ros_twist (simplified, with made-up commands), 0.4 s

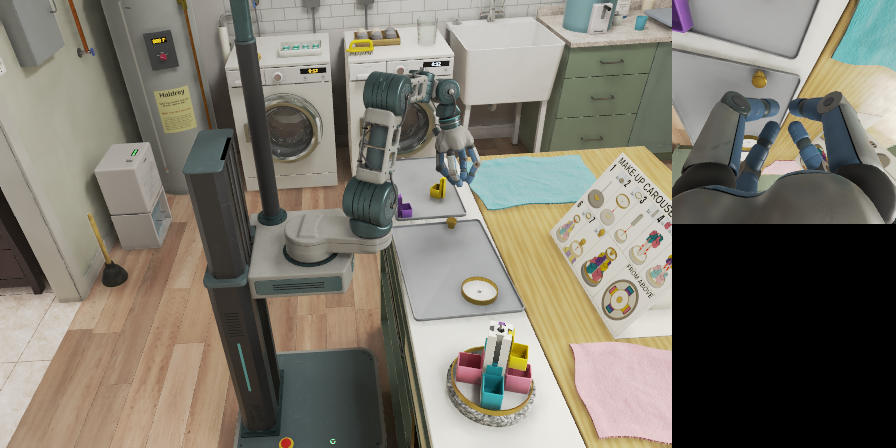R 506 182 152, 21 -26 -94, 86 -41 30, 23, tips 0 -21 157, 21 0 158, 0 21 157, -21 0 157. Base. Camera 147 -1126 961, -1 81 -59, 100 -3 -5

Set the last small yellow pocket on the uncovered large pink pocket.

twist: {linear: {x: -0.042, y: 0.249, z: -0.043}, angular: {x: -0.20, y: 0.06, z: 0.73}}
gripper: {position: 0.023}
thumb: {thumb_x: 0.000, thumb_y: 0.000, thumb_z: 0.000}
index: {index_x: 0.000, index_y: 0.000, index_z: 0.000}
middle: {middle_x: 0.000, middle_y: 0.000, middle_z: 0.000}
ring: {ring_x: 0.000, ring_y: 0.000, ring_z: 0.000}
cmd_vel: {linear: {x: 0.000, y: 0.000}, angular: {z: 0.000}}
